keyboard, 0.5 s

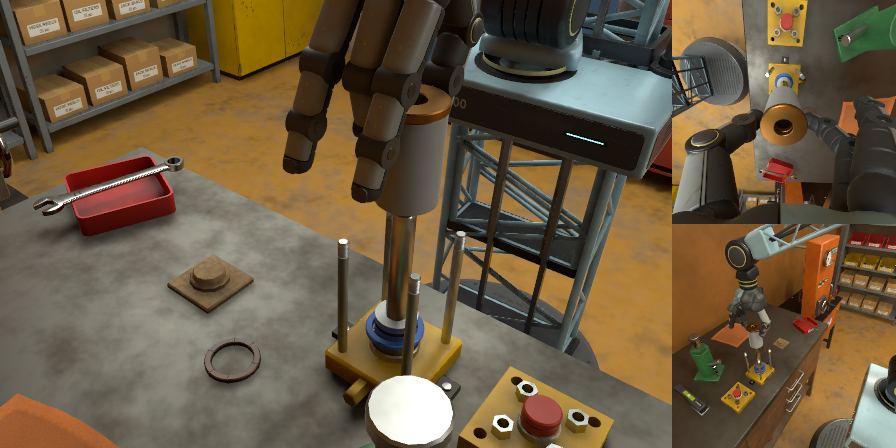R 59 212 445, 1 100 0, -62 0 -79, 49, tips 0 -38 175, 30 99 175, 0 34 178, -30 99 175. Base. Camera 1398, 0 58 81, 100 0 0

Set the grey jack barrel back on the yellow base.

> f32 w1 k1 j1 x15
